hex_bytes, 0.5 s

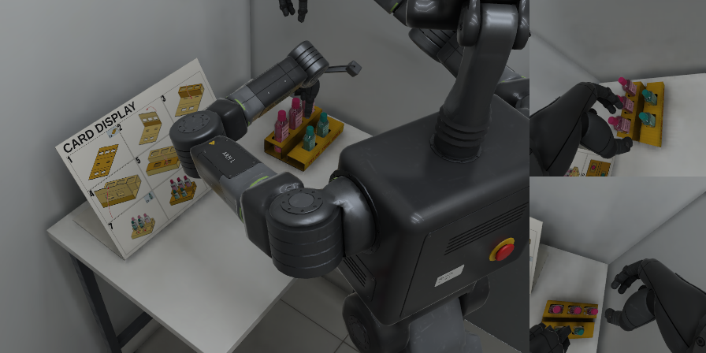R 73 701 1230, 7 99 -12, -52 14 84, 33, tips 15 23 125, 24 71 125, 7 71 125, -10 40 66, -22 39 59. L 105 871 1100, 1 100 3, -2 3 -100, 49, tips 15 -15 124, 24 -79 125, 6 -79 125, -10 -41 66, -21 -39 60. Base. Camera 1074, 0 71 70, 100 0 0

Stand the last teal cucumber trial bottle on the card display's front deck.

8157FC7FC800800800A7A8008008008008008008008008008008008008008008006E5A997008008008007A1800800800800800800800800800800800800800800800800800800
